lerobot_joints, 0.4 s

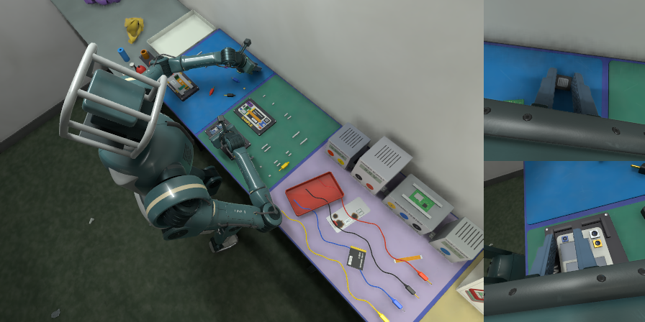R joints 47 23 -82 115 -114 44 -20, 265 136 40, -16 80 -57, 98 19 0, 26. L joints 36 51 -40 94 -145 62 40, 590 355 29, 64 8 -76, 12 -99 0, 23. Torso joints 410. Base. Camera 199 -543 1110, 8 41 -91, 88 -45 -12
{"right_j1.pos": 47.0, "right_j2.pos": 22.6, "right_j3.pos": -82.0, "right_j4.pos": 115.1, "right_j5.pos": -113.5, "right_j6.pos": 44.2, "right_j7.pos": -20.0, "right_grip.pos": 24, "left_j1.pos": 35.8, "left_j2.pos": 50.8, "left_j3.pos": -40.2, "left_j4.pos": 93.9, "left_j5.pos": -145.3, "left_j6.pos": 61.8, "left_j7.pos": 40.0, "left_grip.pos": 21, "t1.pos": 410.3, "forward.pos": 0.0, "left.pos": 0.0, "turn_left.pos": 0.0}

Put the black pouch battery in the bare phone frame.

{"right_j1.pos": 46.8, "right_j2.pos": 39.4, "right_j3.pos": -77.7, "right_j4.pos": 125.2, "right_j5.pos": -109.7, "right_j6.pos": 42.5, "right_j7.pos": -20.2, "right_grip.pos": 73, "left_j1.pos": 33.9, "left_j2.pos": 50.7, "left_j3.pos": -42.6, "left_j4.pos": 111.6, "left_j5.pos": -152.3, "left_j6.pos": 75.5, "left_j7.pos": 54.3, "left_grip.pos": 17, "t1.pos": 411.1, "forward.pos": -0.1, "left.pos": 0.0, "turn_left.pos": 0.0}
